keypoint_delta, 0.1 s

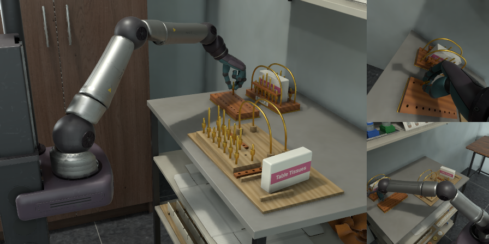R 188 605 1699, -1 100 0, 99 1 16, 5, tips 15 37 124, 24 57 125, 7 55 125, -10 43 56, -22 42 51. Base. Camera 668, 0 41 91, 100 0 0

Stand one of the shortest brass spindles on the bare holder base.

R500504499495501503504500504t500498500i500502500m500502500r500500500l500500500
